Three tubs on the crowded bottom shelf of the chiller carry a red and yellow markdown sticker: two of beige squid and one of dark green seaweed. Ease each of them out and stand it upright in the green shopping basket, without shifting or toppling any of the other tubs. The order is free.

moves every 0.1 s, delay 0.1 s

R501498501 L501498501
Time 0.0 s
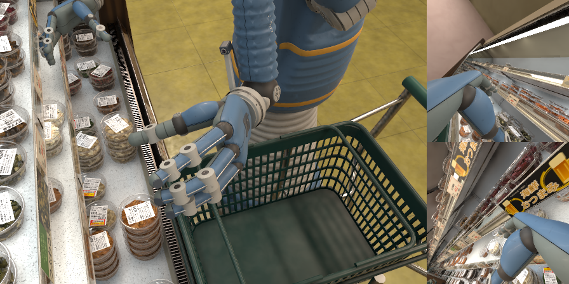C548 R393685521540521411409500459154t526483696i537667699m507668700r478668694e436605665 L475628357410508457464540584153t526517696i537333699m507332700r478331694e521546453

R502499501
R504501501501500499500
R509504500503499497500e498502496
R514508501505499494500e500501500
R520512502507498492500e501501503
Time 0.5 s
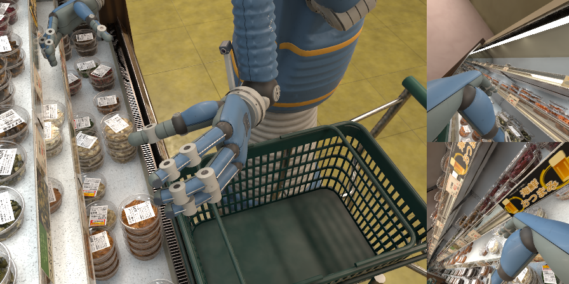C548 R395687521541521411409503459154t526483696i537667699m507668700r478668694e437605665 L475628357410509457464540584153t526517696i537333699m507332700r478331694e521545453

R524516504510499490500e502500505
R528519505512499488500e503500507
R530521507514500488500e504498508
R531523509515501488500e504499508
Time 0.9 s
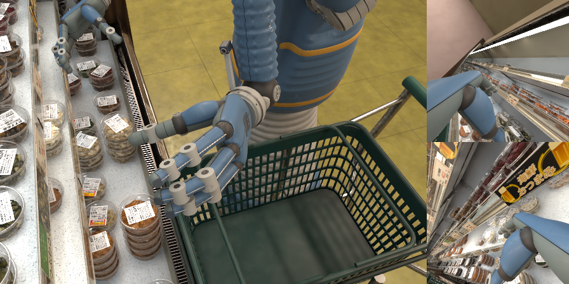C548 R403693522545526415411520459154t526483696i537667698m507668700r478668694e438605669 L475628357410509457464540584153t526517696i537333699m507332700r478331694e521545453

R529523512516502488500e505498509
R527523515516504489500e505497509
R524522518517506491500e506495509
R520518519516508493500e506492508
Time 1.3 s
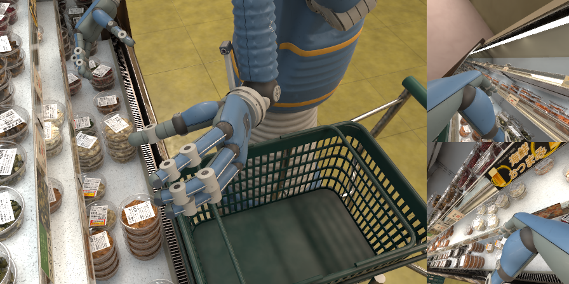C548 R413702526546535419414540468154t526483696i537667698m507668700r478668694e441606676 L475628357410509457464540584153t526517696i537333699m507332700r478331694e521546453

R516515520515509495500
R510512520514510497500e504491503
R506508520512511499500e504491503
R502503519510511500500e504491502
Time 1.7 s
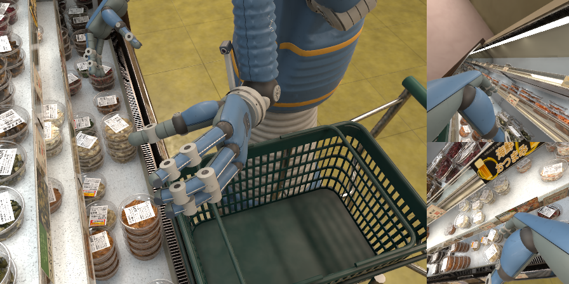C548 R417708534538547420414550488154t526483696i537667698m507668700r478668694e445607682 L475628357410508457464540584153t526517696i537333699m507332700r478331694e521546453

R500500517508511501500e503491501
R498497515506510502500e503493502
R497496513504509502500e502494500
R497495510503507502500
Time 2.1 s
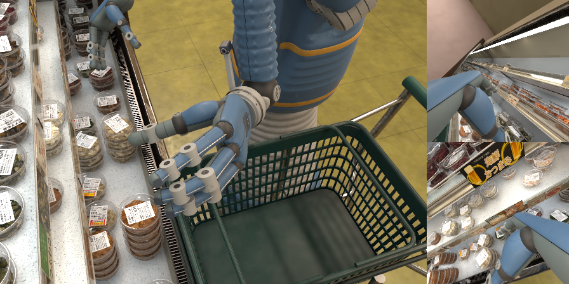C548 R415708540525555421413548506154t526483696i537667698m507668700r478668694e448605686 L475628357410508457464540584153t526517696i537333699m507332700r478331694e521545453

R497496507502505501500
R499497504
R500498502500501500500
hold
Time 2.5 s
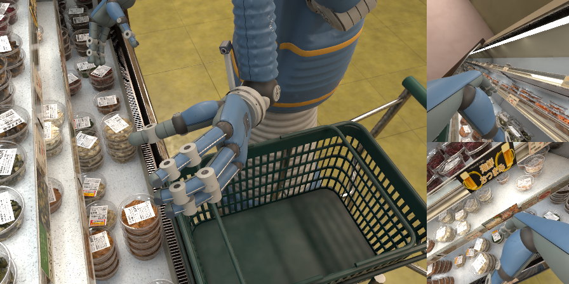C548 R414707542520557420412547512154t526483696i537667698m507668700r478668694e449605687 L475628357410509457464540584153t526517696i537333699m507332700r478331694e521546453

hold
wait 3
R502498501
hold
hold
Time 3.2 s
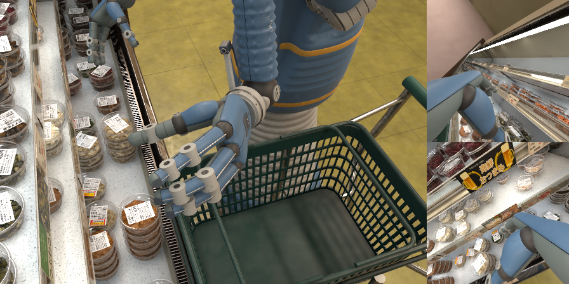C548 R414707542520557420413547512154t526483696i537667698m507668700r478668694e449605688 L475628357410509457464540584153t526517696i537333699m507332700r478331694e521546453

hold
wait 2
Li502500500m501500500r500520502
Li503500500m502500500r500562490
Li504500500m503500500r502595449
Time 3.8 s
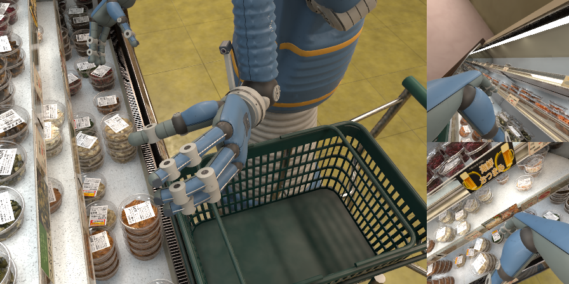C548 R414707543520557420413547512154t526483696i537667698m507668700r478668694e449605688 L475628357410509457464540584153t526517696i538333699m508332700r478346695e521546453

Lm503500500r504576422
Lr503534434
Lr502506469
Lr501502489
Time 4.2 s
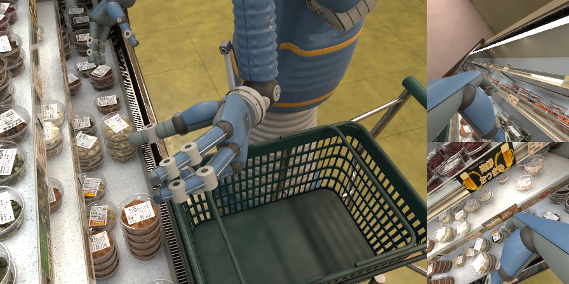C548 R414707543520557420413547512154t526483696i537667698m507668700r478668694e449605688 L475628357410509457464540584153t526518696i541333699m511332700r481436615e522546453

Lr500499493
hold
Ri502500500m501500500r500480502
Ri503500500m502500500r500439490
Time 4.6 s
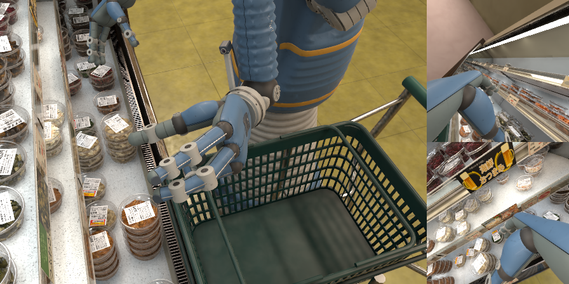C548 R414707543520557420413547512154t526483696i537667698m507668700r478668694e449605688 L475628357410509457464540584153t526518696i541333699m511332700r482435607e521546453

Ri504500500m503500500r502405449
Rm503500500r504424422
R501498500r503465434
hold
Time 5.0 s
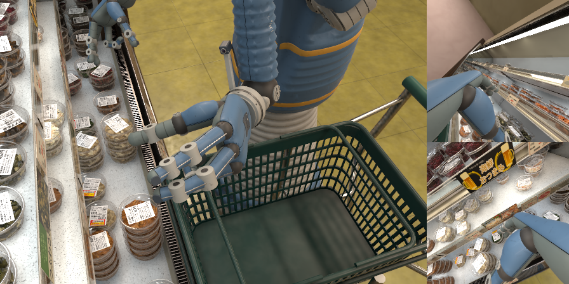C548 R414707543520557420413547512154t526483696i541667699m511668700r481565629e449605688 L475628357410509457464540584153t526518696i541333699m511332700r482435607e521546453

Rr501498489
Rt500501501i500497501m500498500r500501493 Lt500498501i500503501m500502500
R502501502501501502500t500510502i500486501m500490500 L500500501500499498500t500495501i500507501m500505500
R503505504502502504500t500511502i500486501m500488500 L499501503501498495500m500505500
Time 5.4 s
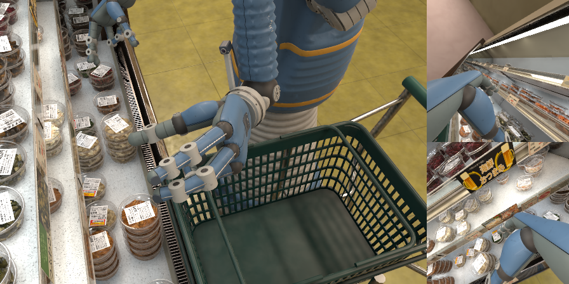C548 R414707542519557420413547512154t526484696i541665699m511666700r482564608e449605688 L475628357410509457464540584153t527516697i541335699m511334700r482435607e521546453

R504511508503505507500i500495500m500488500 L496503505502497491500t500495501m500505500
R504516511504508509500t500503500i500498500m500495500 L493505508502495486500t500495501m500501500
R504520514505510512500t500503500m500497500 L491507510503494482500t500498500m500502500
R505523515506512514500t500503500 L489510512504493479500m500502500
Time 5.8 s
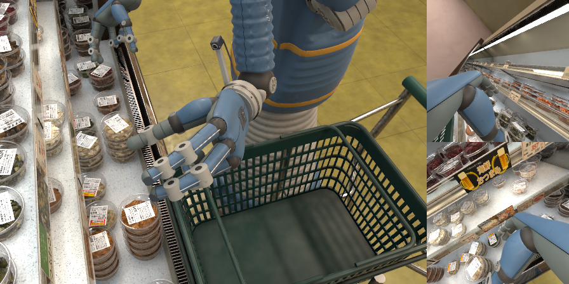C548 R414712545509562422410538520133t527494698i541653700m511654700r481564606e448609688 L473631359413520454465542584144t527510698i541340700m511338700r482435607e521544459

R506524516506512515500t500501500i500501500m500498500 L488512514505493478500
R506524516506513516500t500499500i500501500m500499500 L486514515506493477500e496493561
R506523516506513516500t500501500i501500500m500499500 L485516518507493477500e504491552
R508522515506513516500t500506501i500497500m500497500r500500497 L482518521509494477500e511489543
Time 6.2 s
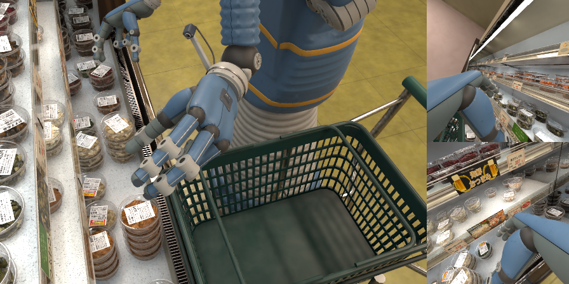C548 R414719551489568427409522534131t527496698i541653700m511652700r481564606e443619683 L470636362423540450469546583143t527510698i541340700m511340699r482435607e520540478

R509519513505512515500t500510501i500495500m500495500r500500495 L479524529512494480500e513490534
R508517512504511513500t500498499i500501500m500501500r500500499 L475529536514494483500e510493527
R506513510503508510500t500496499i500502500r500500503 L470533544515495489500e506496515
R504510507503506507500 L468535548514495494500e503498499
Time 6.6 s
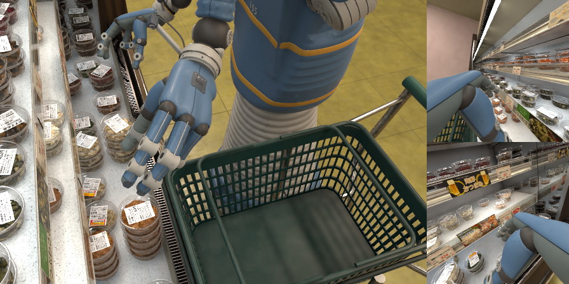C548 R415727557464567436413501549125t527500699i542651700m511650700r482564604e436631670 L463647373442565451472541587143t527510698i541340700m511340699r482435607e525536492

R503505504502504505500 L469537550512496497500e501499480
L471537549510498499500e499500463
L473538549508501499500e492505466
L476538548506503498500e485511473
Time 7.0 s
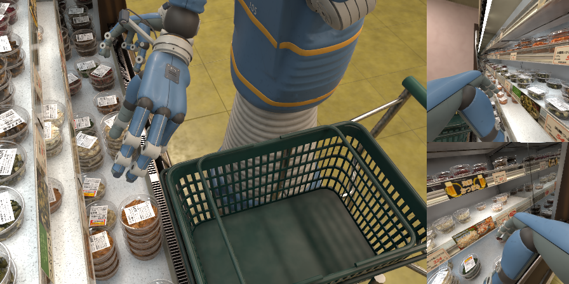C548 R415729559457566439416495553128t527498698i542652700m511652700r481565606e433637664 L452661391448573456468531590143t527510698i541340700m511340699r482435606e525536491

L479540549505505498500e481515474
L483541549504506498500e477518481
L488544549505504500500
L494547547507501503500e470525490
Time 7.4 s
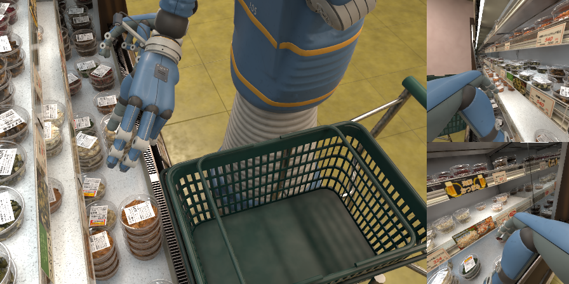C548 R415729559457567439416495553128t527498698i542652700m511652700r481565606e433638664 L445675409449577462472528592143t527510698i541340700m511340699r482435606e520540485

L500549546509498505500e470527478
L504551545509497505500e469530478
R502499499 L508551544508497504500
L510551544507498502500e467535494
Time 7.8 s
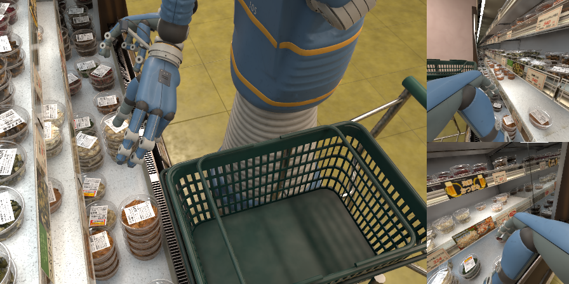C548 R415729559457567439416495553128t527498698i542652700m511652700r481565606e433637664 L444692426446577466469519593143t527510698i541340700m511340699r482435606e510548482

L513550544505500500500e467539487
L516550544504501498500e467542484
L518547541503502497500e469544479
L518542537502504497500e473542488
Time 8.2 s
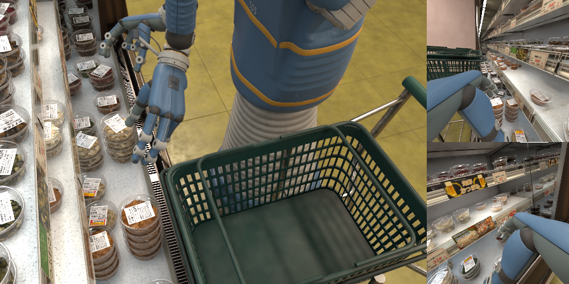C548 R415729559457567439416495553128t527498698i542652700m511652700r481565606e433638664 L448710442447579469467514593143t527510698i541340700m511340699r482435606e498561481

L515533530502505498500
L512524522501505498500e484527495
L508514513e490517491
hold
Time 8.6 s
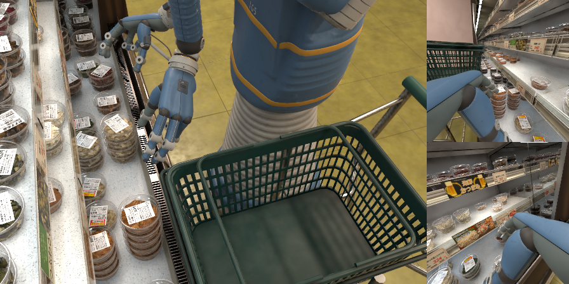C548 R415729559457567439416495553128t527498698i542652700m511652700r481565606e433638664 L453721452448580472472515595143t527510698i541340700m511340699r482435606e490573480

hold
hold
hold
hold
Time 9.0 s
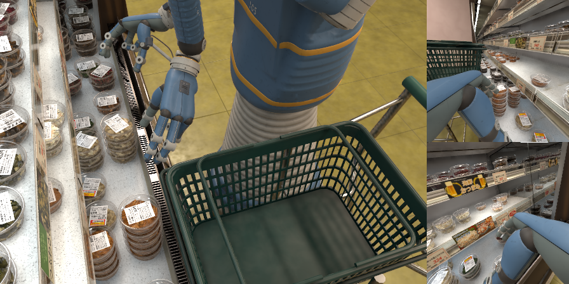C548 R415729559457567439416495553128t527498698i542652700m511652700r481565606e433638664 L453722453448581473473514595143t527510698i541340700m511340699r482435606e489575478

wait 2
R501498499 L502498499
hold
L503498499
L502498499
hold
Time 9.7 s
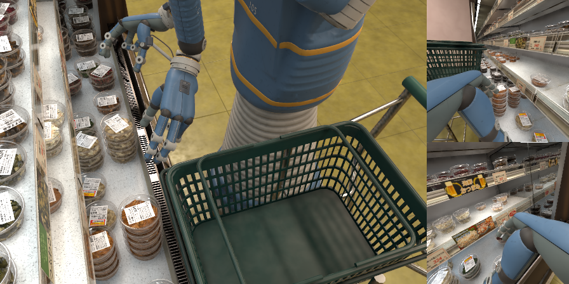C548 R415729559457567439416495553128t527498698i542652700m511652700r481565606e433638664 L453722453448581473473514595143t527510698i541340700m511340699r482435606e489575477

hold
L496505498501501498500
L490512496501503497500
L480522494502506494500
L473530492502508491500
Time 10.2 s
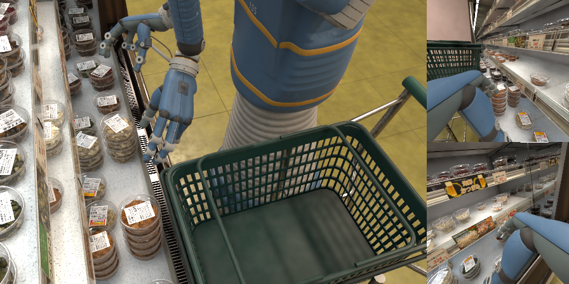C548 R415729559457567439416495553128t527498698i542652700m511652700r481565606e433638664 L452724453449582474475514596143t527510698i541340700m511340699r482435606e489576477

L466537490503510489500
L462542489503512488500
L459545488504513487500
L458545487505513488500
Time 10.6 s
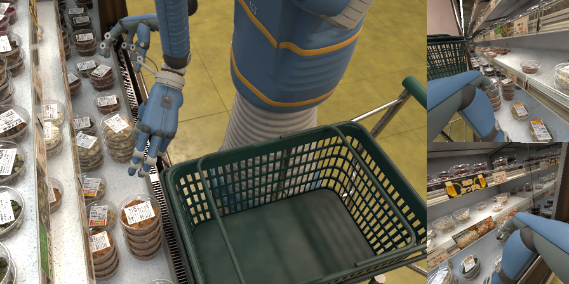C548 R415729559457567439416495553128t527498698i542652700m511652700r481565606e433638664 L441737450457589482487514598143t527510698i541340700m511340699r482435606e486583472

L458545485506512489500
L459543484507511491500
L462539484506510492500
L466533485505510494500
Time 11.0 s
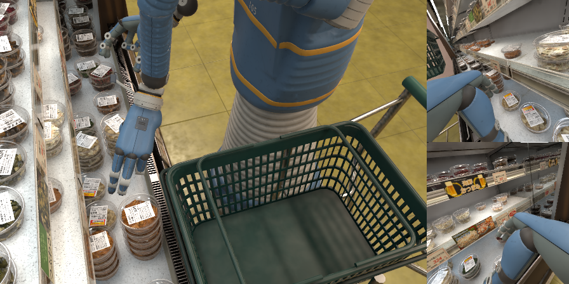C548 R415729559457567439416495553128t527498698i542652700m511652700r481565606e433637664 L429752447468594491501509600143t527510698i541340700m511340699r482435606e483594464

L474525488504509495500
L481517492502507497500
L490508496
L496502499500502501500
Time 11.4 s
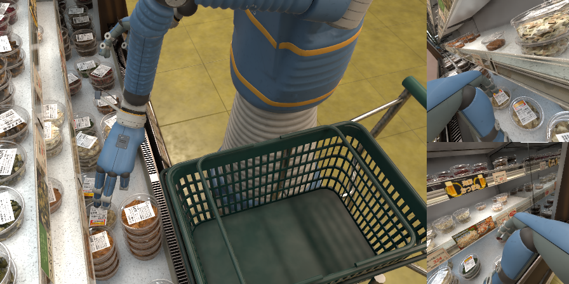C548 R415729559457567439416495553128t527498698i542652700m511652700r481565606e433638664 L417764442477597501514502599143t527510698i541340700m511340699r482435606e482602459

hold
hold
hold
hold
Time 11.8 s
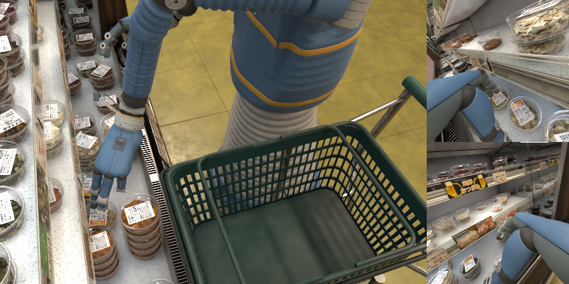C548 R415729559457567439416495553128t527498698i542652700m511652700r481565606e433638664 L416765442477597501515502599143t527510698i541340700m511340699r482435606e482603459

L496505498500500500500
L491510497
L487515497
L488515498
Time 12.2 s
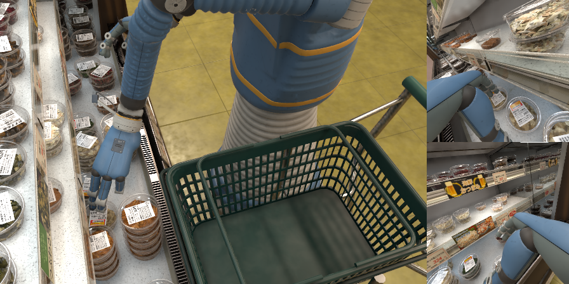C548 R415729559457567439416495553128t527498698i542652700m511652700r481565606e433638664 L413767442477597501515502599143t527510698i541340700m511340699r482435606e481605459

L492514499
L495511499
L499507499
hold
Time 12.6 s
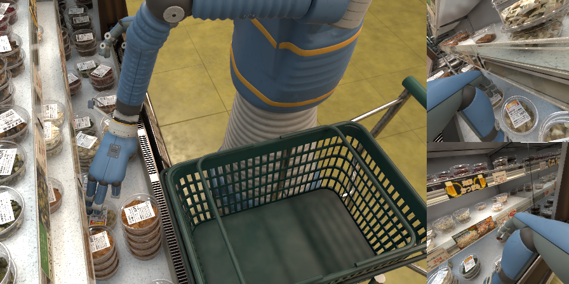C548 R415729559457567439416495553128t527498698i542652700m511652700r481565606e433638664 L410772441477597501515503599143t527510698i541340700m511341699r482435606e480611459

L504503503
L508503506
L511502509m501499501
L514502511
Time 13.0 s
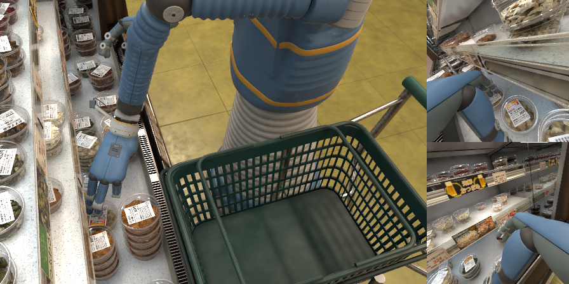C548 R415729559457567439416495553128t527498698i542652700m511652700r481565606e433638664 L411772442477597500515504599144t527510698i541340700m512338699r482435606e479612460

L516502512
L516502512m499504500
L515502511m498504500
L514502511m498505501
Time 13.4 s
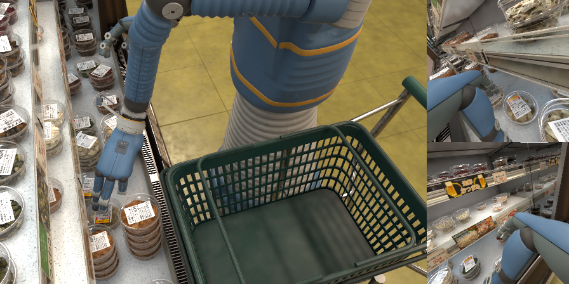C548 R415729559457567439416495553128t527498698i542652700m511652700r481565606e433638664 L415773445476597500516504599145t527510698i541340700m512338699r482435606e479611462

L512502510
L511502508
Lm498505501
L505502503
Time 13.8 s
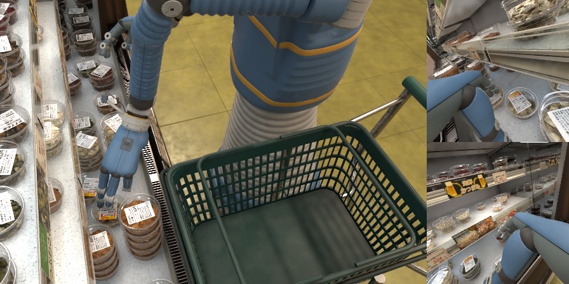C548 R415729559457567439416495553128t527498698i542652700m511652700r481565606e433638664 L418773448476597499516505599144t527510698i541340700m512339699r482435606e479611463

hold
hold
L503496502m498505500
L503489501
L503483496501499500500
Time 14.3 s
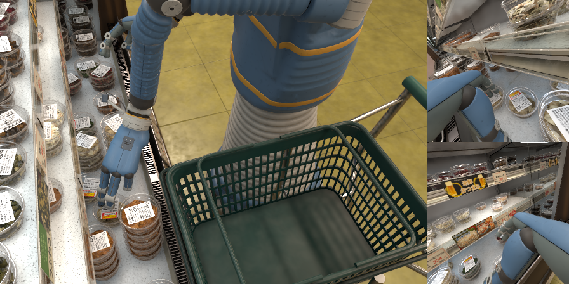C548 R415729559457567439416495553128t527498698i542652700m511652700r481565606e433638664 L419772449477597500516504599143t527510698i541340700m510342700r482435606e479610463

L502481488499498501500m501499500
L501484475496497502500m502497500
L500490462494497502500
L499497454497498500500
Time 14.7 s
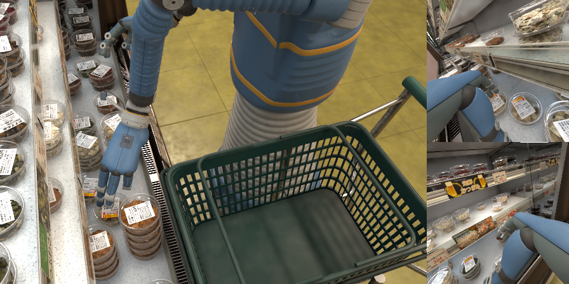C548 R415729559457567439416495553128t527498698i542652700m511652700r481565606e433638664 L419767444475597497513506599143t527510697i541340700m511342700r482435606e480606462

L499503453502499498500m500499500
L500505463505501497500
L500505475506502498500
L501502489
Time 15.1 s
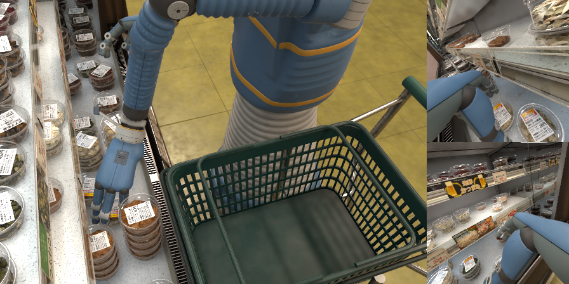C548 R415729559457567439416495553128t527498698i542652700m511652700r481565606e433638664 L418769429478598499513504599144t527510697i541340700m511341700r482435606e482607454

hold
hold
hold
hold
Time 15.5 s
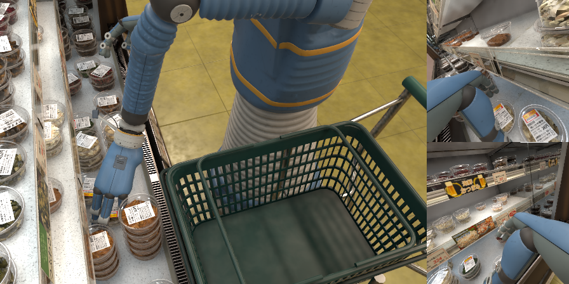C548 R415729559457567439416495553128t527498698i542652700m511652700r481565606e433638664 L418769428478598501514502599144t527510697i541340700m511341700r482435606e484606450

hold
hold
L503505499t500494500i500505500m500504500
L504511499t500493501m500505500
L504518499t500493500i500505500m500505500
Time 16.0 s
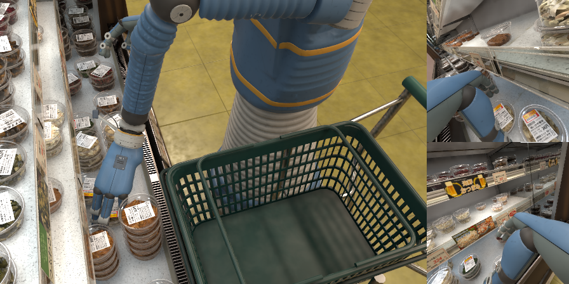C548 R415729559457567439416495553128t527498698i542652700m511652700r481565606e433638664 L418769428478598501514502599141t527508698i541342700m511341700r482435606e483607451

L502519499500500500500t500494500i500505500m500505500
L502517499i500505500m500505500
L501513499t499494500i500505500m500505500
L501508499t499494500i500505500m500505500
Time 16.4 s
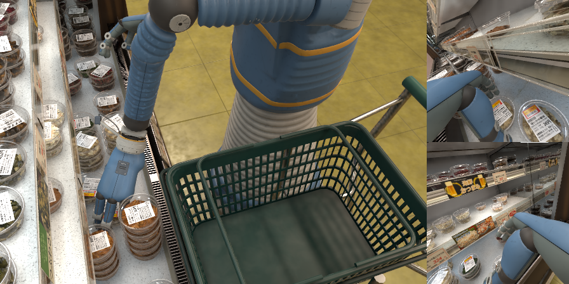C548 R415729559457567439416495553128t527498698i542652700m511652700r481565606e433638664 L419776427479598501514502599124t527500698i541349700m511349700r482435606e482613450

Lt500495500i500505500m500505500
Lt500495500i501505500m500505500
L501498500t500495500i501505500m500505500
Lt500495500i500505500m500505500
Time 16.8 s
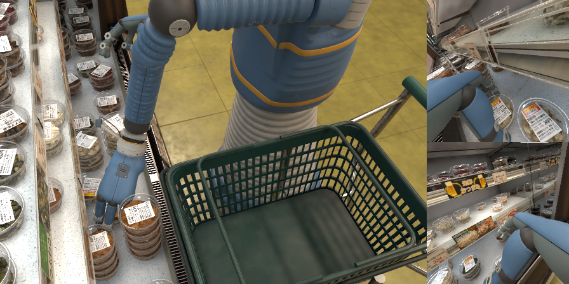C548 R415729559457567439416495553128t527498698i542652700m511652700r481565606e433638664 L418778427479598501514502599112t526493698i541356700m511355700r482435606e482615451

Lt500501500i500501500m500505500
Lt500501500m500505500
Lm500505500
Lt500495500i500502500m501500500
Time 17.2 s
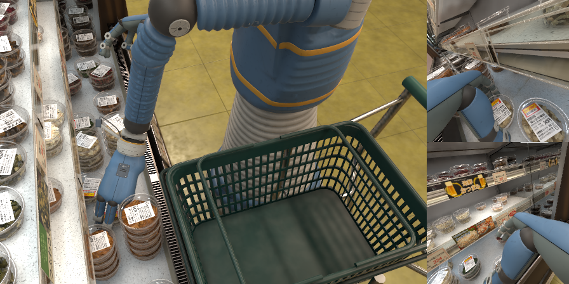C548 R415729559457567439416495553128t527498698i542652700m511652700r481565606e433638664 L418778427479598501514502599108t526493698i542358700m511361700r482435606e482615451

Lt501491501i500504501m500501500r500500496
Lt501488500i499505500m500502499r500500495
Lt500490500r500500495
Lm500504499r500500495
Lm500504500r500500495
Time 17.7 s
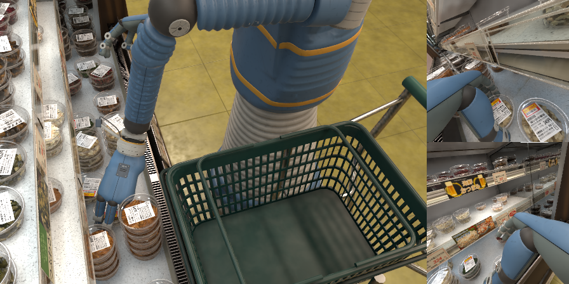C548 R415729559457567439416495553128t527498698i542652700m511652700r481565606e433638664 L418778427479598501514502599105t526490698i542358700m511360699r482435602e482615451

Lr500499496
Lr500499496
L502495500r500499496
L502488500r500499496
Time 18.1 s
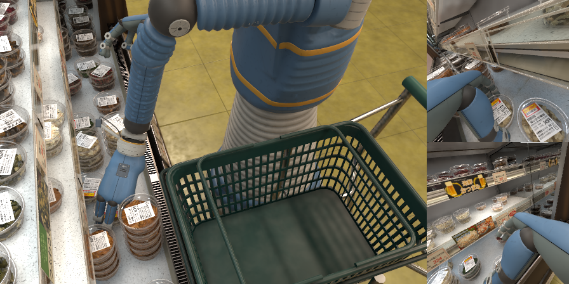C548 R415729559457567439416495553128t527498698i542652700m511652700r481565606e433638664 L418778427479598501514502599105t526490698i542358699m511360699r482434596e482615451

L505482503499501498500
L510479508498503495500r500498497
L517475516497506492500
L522470523496509491500
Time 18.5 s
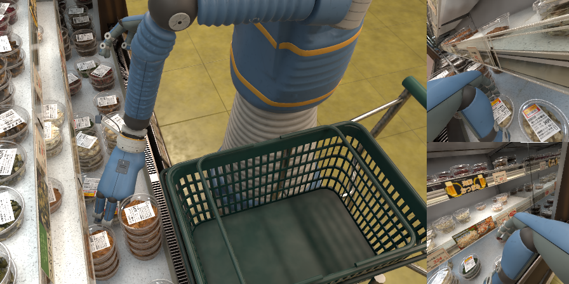C548 R415729559457567439416495553128t527498698i542652700m511652700r481565606e433638664 L420774428480598500515503599104t526490698i542358699m511360699r482433591e482610451

L523464527498507494500
L521459529501502499500
L516461528503495504500e508466509
L512468523504490506500e506476507
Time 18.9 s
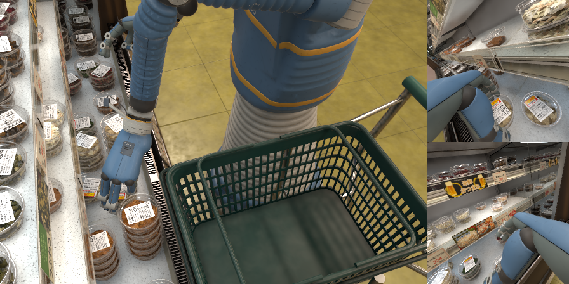C548 R415729559457567439416495553128t527498698i542652700m511652700r481565606e433638664 L427763437486599499523505597104t526490698i542358699m511361699r482432590e484598457

L509478516503489506500
L506485511502491504500
L505491506501494502500
hold
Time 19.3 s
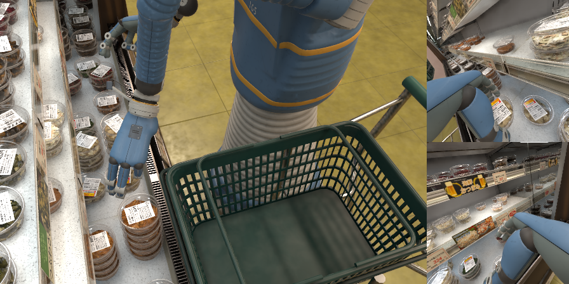C548 R415729559457567439416495553128t527498698i542652700m511652700r481565606e433638664 L430754443479598500512503599104t526490698i542358699m511361699r482432590e486590459

hold
L502499500501499500500
hold
hold
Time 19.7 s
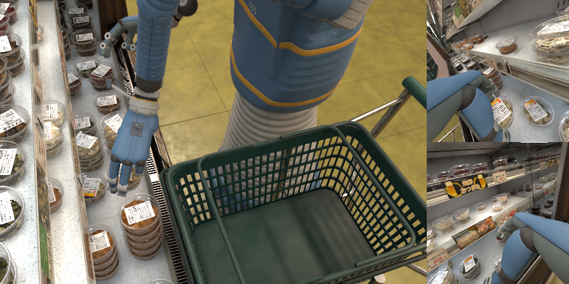C548 R415729559457567439416495553128t527498698i542652700m511652700r481565606e433638664 L430753444479598499509502600104t526490698i542358699m511361699r482432590e486589460

L501498500
L501497499
Re500499501 L501495499e499500499
R501499499e500498500 L501492499e499497499
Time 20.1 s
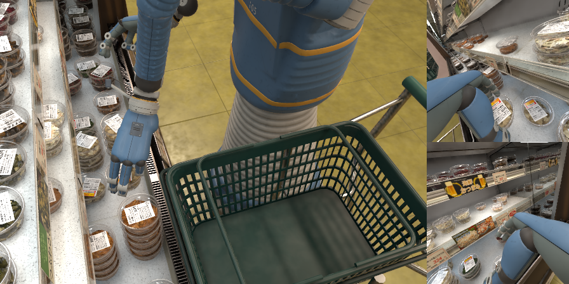C548 R415729559457567439416495553128t527498698i542652700m511652700r481565606e433638664 L430753444479598500508502600104t526490698i542358699m511361699r482432590e486589459

Re500497498 L501489500e499494499
Re499495497 L501486500e498492499
Re499494496 L502484500e498489499
Re499492495 L502481499e498487499
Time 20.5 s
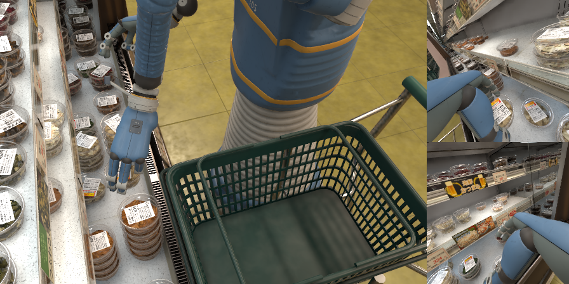C548 R415729559457567439416495553128t527498698i542652700m511652700r481565606e433637663 L430750444479598500508502600104t526490698i542358699m511361699r482432590e486586459

Re499492494 L502479499e499485500
Re499491494 L501477499e499483500
Re499490493 L501475500e499481499
R502499500e500489493 L501474500e499479499
